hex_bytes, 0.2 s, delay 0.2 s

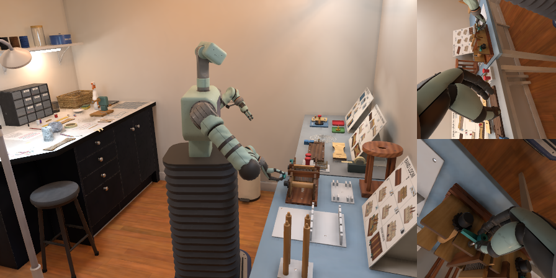R 328 725 1487, 95 0 -32, 4 99 13, 8, tips 13 30 104, 20 51 105, 6 51 105. L 238 596 2096, 52 84 12, -26 3 96, 23, tips 13 -22 105, 20 -57 106, 6 -57 105. Base. Camera 818, -2 33 94, 100 6 0

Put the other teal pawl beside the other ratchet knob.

8067EB82C7D3806833FFF8157F9805800800800800800800800800800800800800B76800800800800800800800800800800800800
